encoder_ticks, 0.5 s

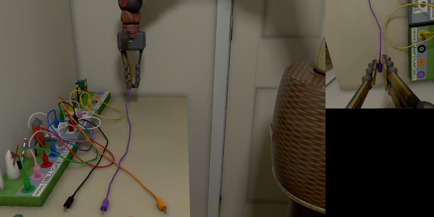R joints 17 30 39 64 4 47 67, 671 -175 97, 0 5 -100, 100 7 0, 13. Torso joints 247. Base. Camera 342 902 433, 19 -91 -36, -98 -20 -1
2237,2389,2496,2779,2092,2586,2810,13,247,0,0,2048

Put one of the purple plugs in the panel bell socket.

2304,2382,2493,2781,2446,2665,2777,0,247,0,0,2048
